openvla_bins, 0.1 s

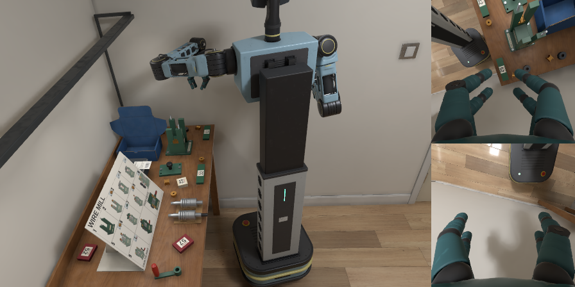R 505 -244 1788, 8 80 59, -98 18 -11, 112, tips 19 -66 131, 19 66 131, -19 66 131, -19 -66 131. L -92 -312 1737, 0 92 38, -93 -14 35, 35, tips 19 26 131, 19 -26 131, -19 -26 131, -19 26 131. Base. Camera 1897, -8 -80 -59

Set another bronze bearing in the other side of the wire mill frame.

128 128 128 128 128 128 255 128 128 128 128 128 128 128 128 128 128 128 128 127 142 142 128 128 128 79 128 128 128 128 128 128 128 128 128 128 128 128 128 128 128
